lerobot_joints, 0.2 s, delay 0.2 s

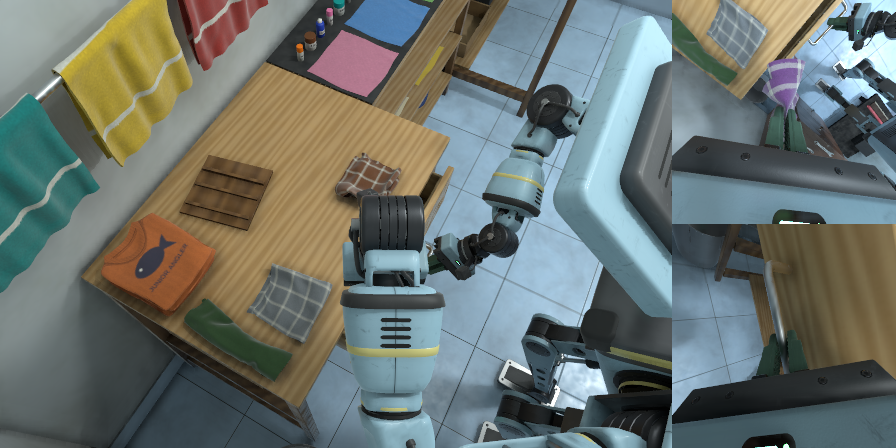R joints 98 29 -118 112 -5 -55 28, 474 -32 666, 65 41 -64, 71 0 71, 12. L joints 135 41 -72 98 106 -115 2, 489 221 1089, 1 0 -100, -87 -50 0, 4. Torso joints 351. Base. Camera 402 492 1811, 24 -41 -88, -88 -48 -2
{"right_j1.pos": 97.9, "right_j2.pos": 28.6, "right_j3.pos": -118.4, "right_j4.pos": 111.5, "right_j5.pos": -4.9, "right_j6.pos": -54.7, "right_j7.pos": 28.5, "right_grip.pos": 11, "left_j1.pos": 135.2, "left_j2.pos": 41.1, "left_j3.pos": -71.5, "left_j4.pos": 97.7, "left_j5.pos": 105.5, "left_j6.pos": -115.2, "left_j7.pos": 1.9, "left_grip.pos": 4, "t1.pos": 350.9, "forward.pos": 0.0, "left.pos": 0.0, "turn_left.pos": 0.0}

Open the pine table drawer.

{"right_j1.pos": 94.0, "right_j2.pos": 29.4, "right_j3.pos": -120.1, "right_j4.pos": 119.4, "right_j5.pos": -9.8, "right_j6.pos": -63.6, "right_j7.pos": 29.6, "right_grip.pos": 0, "left_j1.pos": 135.3, "left_j2.pos": 41.0, "left_j3.pos": -71.5, "left_j4.pos": 97.7, "left_j5.pos": 105.6, "left_j6.pos": -115.2, "left_j7.pos": 2.0, "left_grip.pos": 4, "t1.pos": 350.6, "forward.pos": 0.0, "left.pos": 0.0, "turn_left.pos": 0.0}
